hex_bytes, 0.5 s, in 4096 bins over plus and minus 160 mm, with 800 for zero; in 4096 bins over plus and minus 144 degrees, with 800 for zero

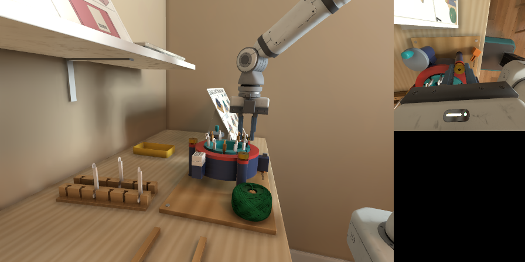R 158 153 633, 0 100 0, 98 0 -19, 25. Base. Camera 1060, 1 22 98, 100 -3 0

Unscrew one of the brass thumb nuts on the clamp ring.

7FF8027FC7FD8036A8A3D800800800
